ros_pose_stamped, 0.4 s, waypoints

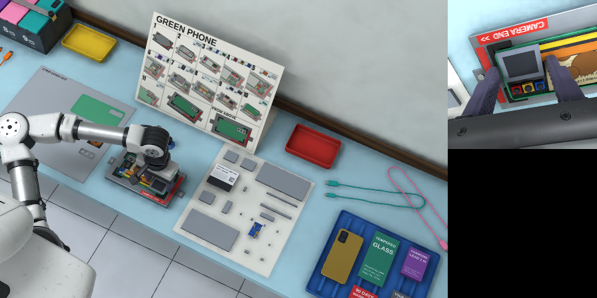R 635 -83 36, -1 0 -100, 1 100 0, 57. Base. Camera -30 -568 1627, 46 20 -86, 46 -89 4
pose: {position: {x: 0.6354, y: -0.0829, z: 0.0355}, orientation: {x: -0.006, y: -1.000, z: 0.001, w: 0.006}}
gripper: {position: 0.0571}
base: {forward: 0.0000, left: 0.0000, turn_left: 0.000}

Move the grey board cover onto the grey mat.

pose: {position: {x: 0.6352, y: -0.0830, z: 0.0333}, orientation: {x: -0.005, y: -1.000, z: -0.001, w: 0.004}}
gripper: {position: 0.0541}
